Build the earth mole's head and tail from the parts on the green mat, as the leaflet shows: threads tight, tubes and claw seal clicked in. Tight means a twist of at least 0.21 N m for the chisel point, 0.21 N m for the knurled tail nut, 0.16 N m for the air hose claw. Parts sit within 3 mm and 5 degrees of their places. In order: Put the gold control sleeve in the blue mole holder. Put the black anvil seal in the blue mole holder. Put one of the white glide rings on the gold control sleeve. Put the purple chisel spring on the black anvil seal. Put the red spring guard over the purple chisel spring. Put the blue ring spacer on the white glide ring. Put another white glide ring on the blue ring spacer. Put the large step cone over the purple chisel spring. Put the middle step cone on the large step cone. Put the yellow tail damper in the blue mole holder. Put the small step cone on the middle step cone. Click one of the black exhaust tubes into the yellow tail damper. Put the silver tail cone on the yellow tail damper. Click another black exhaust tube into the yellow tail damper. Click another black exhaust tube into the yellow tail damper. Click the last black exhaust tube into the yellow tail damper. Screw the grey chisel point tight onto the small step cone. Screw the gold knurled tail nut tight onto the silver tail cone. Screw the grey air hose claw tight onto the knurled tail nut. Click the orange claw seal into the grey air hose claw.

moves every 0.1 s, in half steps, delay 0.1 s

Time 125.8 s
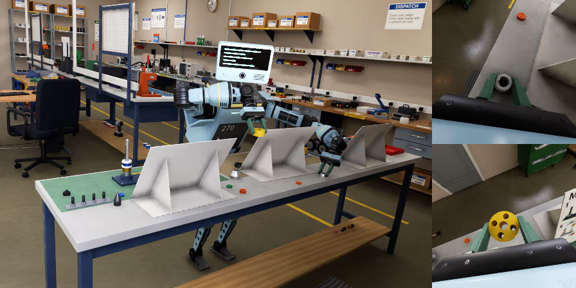C515 R557588652532573440411500454057e464559686 L661654719454573450426500568034e658601816

L501478502
L505454502
L515430506
L521414509
L521404509
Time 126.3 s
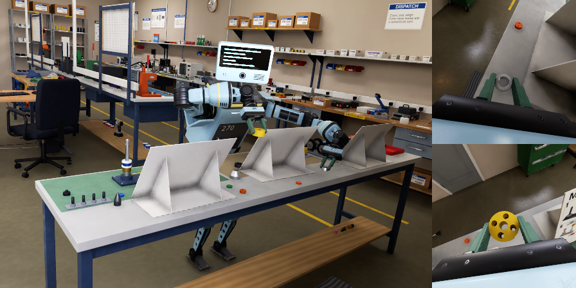C515 R557588652532573440411500454057e464559686 L664641720454573450426500567034e660594818

L518398508
L513394507e503448501
L505388504e500446500
L499386503e497446499
L499390503e494448494
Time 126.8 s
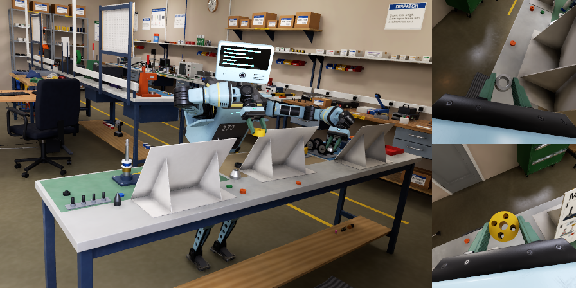C515 R558588652532573440411500454057e464559686 L667614721454573450426500567034e660583818

L499390503e490446487
L494386501
L475396505
L455412509
L425442514
